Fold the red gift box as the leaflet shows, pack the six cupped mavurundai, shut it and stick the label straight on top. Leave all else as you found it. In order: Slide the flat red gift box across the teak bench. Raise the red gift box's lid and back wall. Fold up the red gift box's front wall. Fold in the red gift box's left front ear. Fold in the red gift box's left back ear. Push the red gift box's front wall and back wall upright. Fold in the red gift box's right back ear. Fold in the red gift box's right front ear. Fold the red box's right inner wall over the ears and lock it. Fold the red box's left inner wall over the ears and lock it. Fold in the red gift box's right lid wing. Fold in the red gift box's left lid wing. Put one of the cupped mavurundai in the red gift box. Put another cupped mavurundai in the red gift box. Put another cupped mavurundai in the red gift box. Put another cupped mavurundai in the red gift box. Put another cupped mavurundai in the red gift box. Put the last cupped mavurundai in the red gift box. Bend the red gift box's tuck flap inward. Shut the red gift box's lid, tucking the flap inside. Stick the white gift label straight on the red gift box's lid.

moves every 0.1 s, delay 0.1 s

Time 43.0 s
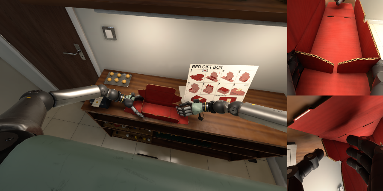C555 R563662339423557528448470420040t500470645i523528647m500528646r477528646e636567263 L502666342589543485483500401117t500572646i523432647m500437647r477436647e395589304 E511555

R485495484480515507500e503500494
R486494484479517508500
R481495488478517509500
R477497492480515508500
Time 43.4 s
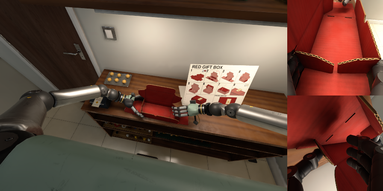C555 R555660334423557529438445444041t500469645i523528647m500528646r477528646e638568260 L502666342589543485483500402117t500572646i523432647m500437647r477436647e396589304 E511555

R473497497484513506500t500502499
R472498503491508504500
R473498509497504502500
R477499516500504500500
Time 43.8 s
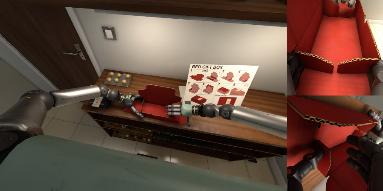C555 R545660333423557529436429471041t500469645i523528647m500528646r477528646e636571261 L502666342589543485483500402117t500572646i523432647m500437647r477436647e396589304 E511555

R482499519501505500500t500502500
R490499513
R501499502
R517499489499498500500e507492493
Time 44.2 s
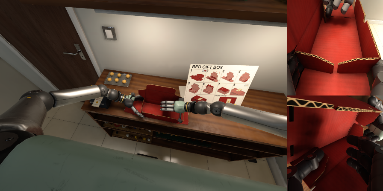C555 R537659340425557533435429474039t500471645i523528647m500528646r477528646e632574266 L502666342589543485483500401117t500572646i523432647m500437647r477437647e396589304 E511555

R533499478497496501500e513487485
R541498476492498505500t500499500e515487479
R540498476486502508500
R534497471482505509500
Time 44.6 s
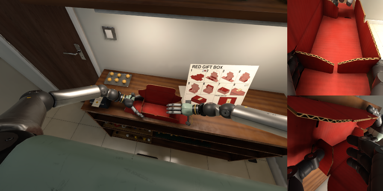C555 R549659333422556528438425477038t500472645i523528647m500528646r477528646e637570260 L502666342589543485483500401117t500572646i523432647m500437647r477437647e396589304 E511555

R526498463481507509500t500499500
R512499458481508507500
R498499459482507506500
R481499475487505504500
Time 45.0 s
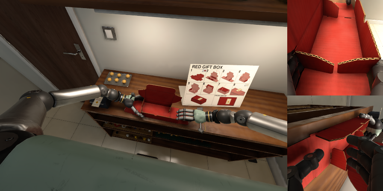C555 R560658318418553521447416505039t500471645i523528647m500528646r477528646e642567248 L502666342589543485483500401117t500572646i523432647m500437647r477437647e395589304 E511555

R470499494493503502500
R481500512
R498501523499500500500e493502520
R502501527
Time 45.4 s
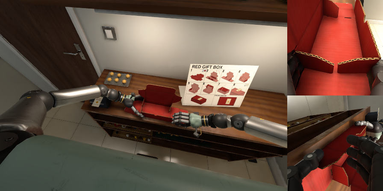C555 R552658315417552518451415519039t500471645i523528647m500528646r477528646e641569250 L502666342589543485483500401117t500572646i523432647m500437647r477437647e396589304 E511555

R496500527
R486500525 Lt500489503i500509502m500512502
R478499520
R474499512
